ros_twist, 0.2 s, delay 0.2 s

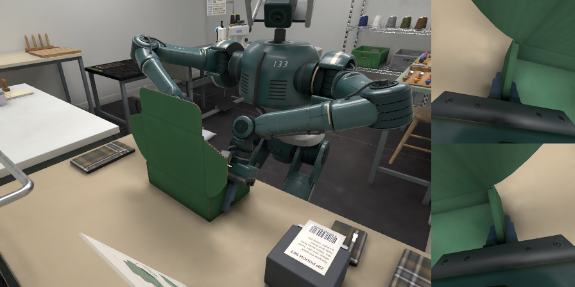R 482 -116 21, 42 -2 -90, -3 -100 1, 10. L 489 129 21, 45 0 -89, -3 -100 -1, 9. Base. Camera 930 487 501, -67 -58 -47, -65 76 -1

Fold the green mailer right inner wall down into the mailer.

right_twist: {linear: {x: -0.003, y: -0.011, z: -0.065}, angular: {x: -0.13, y: -0.05, z: -0.01}}
right_gripper: {position: 0.049}
left_twist: {linear: {x: 0.000, y: -0.006, z: 0.057}, angular: {x: 0.00, y: 0.00, z: 0.00}}
left_gripper: {position: 0.000}
cmd_vel: {linear: {x: 0.000, y: 0.000}, angular: {z: 0.00}}
